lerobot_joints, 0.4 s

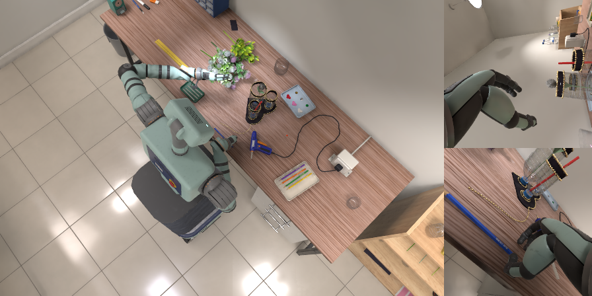R joints 10 7 -52 119 12 -113 88, 325 -8 20, 0 0 -100, 100 -1 0, 12, tips 14 22 90, 15 57 91, 5 37 62. L joints 15 76 -29 117 37 22 -23, 493 238 240, 87 -33 -37, 0 76 -66, 51, tips 13 -8 105, 18 -70 106, 3 -71 106. Torso joints 242. Base. Camera -132 -426 1753, 22 24 -95, 75 -66 1
{"right_j1.pos": 9.5, "right_j2.pos": 6.7, "right_j3.pos": -52.5, "right_j4.pos": 118.6, "right_j5.pos": 12.1, "right_j6.pos": -112.8, "right_j7.pos": 88.0, "right_grip.pos": 15, "right_thumb_x.pos": 14.3, "right_thumb_y.pos": 21.8, "right_thumb_z.pos": 90.3, "right_index_x.pos": 14.5, "right_index_y.pos": 56.7, "right_index_z.pos": 91.3, "right_middle_x.pos": 5.3, "right_middle_y.pos": 36.5, "right_middle_z.pos": 62.4, "left_j1.pos": 15.3, "left_j2.pos": 76.0, "left_j3.pos": -29.1, "left_j4.pos": 116.8, "left_j5.pos": 37.3, "left_j6.pos": 22.2, "left_j7.pos": -22.8, "left_grip.pos": 63, "left_thumb_x.pos": 12.6, "left_thumb_y.pos": -7.7, "left_thumb_z.pos": 104.6, "left_index_x.pos": 17.6, "left_index_y.pos": -70.5, "left_index_z.pos": 105.6, "left_middle_x.pos": 2.9, "left_middle_y.pos": -71.1, "left_middle_z.pos": 105.6, "t1.pos": 241.6, "forward.pos": 0.0, "left.pos": 0.0, "turn_left.pos": 0.0}

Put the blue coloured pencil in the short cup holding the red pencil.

{"right_j1.pos": 10.5, "right_j2.pos": 9.6, "right_j3.pos": -54.0, "right_j4.pos": 115.8, "right_j5.pos": 11.4, "right_j6.pos": -108.4, "right_j7.pos": 90.1, "right_grip.pos": 15, "right_thumb_x.pos": 14.3, "right_thumb_y.pos": 21.4, "right_thumb_z.pos": 90.4, "right_index_x.pos": 14.1, "right_index_y.pos": 56.3, "right_index_z.pos": 91.2, "right_middle_x.pos": 5.3, "right_middle_y.pos": 36.5, "right_middle_z.pos": 61.9, "left_j1.pos": 15.2, "left_j2.pos": 76.0, "left_j3.pos": -29.0, "left_j4.pos": 116.8, "left_j5.pos": 37.3, "left_j6.pos": 22.3, "left_j7.pos": -22.8, "left_grip.pos": 63, "left_thumb_x.pos": 12.7, "left_thumb_y.pos": -7.7, "left_thumb_z.pos": 104.5, "left_index_x.pos": 17.5, "left_index_y.pos": -70.0, "left_index_z.pos": 105.6, "left_middle_x.pos": 3.0, "left_middle_y.pos": -71.2, "left_middle_z.pos": 105.6, "t1.pos": 241.5, "forward.pos": 0.0, "left.pos": -0.1, "turn_left.pos": 0.0}
